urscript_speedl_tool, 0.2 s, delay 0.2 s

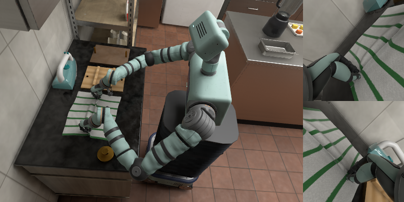R -215 922 709, 1 100 0, -100 1 5, 1, tips 13 29 105, 18 43 106, 4 42 106. L -226 922 487, 0 100 0, 100 0 -5, 0, tips 12 -30 105, 17 -42 105, 4 -41 105. Base. Camera 935, 10 79 61, 99 -12 0

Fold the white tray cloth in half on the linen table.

speedl(in_tool([-0.001, 0.000, -0.010, 0.00, 0.00, 0.00]), a=5) # right
rq_move(254) # right
set_thumb([0.016, 0.121, -0.075]) # right
set_index([-0.011, -0.076, -0.047]) # right
set_middle([0.004, -0.040, -0.027]) # right
speedl(in_tool([0.001, -0.001, -0.012, 0.00, 0.00, 0.00]), a=5) # left
rq_move(255) # left
set_thumb([-0.004, 0.009, 0.010]) # left
set_index([0.000, -0.008, 0.007]) # left
set_middle([0.000, 0.000, 0.000]) # left
set_base([0.000, 0.000, 0.00])
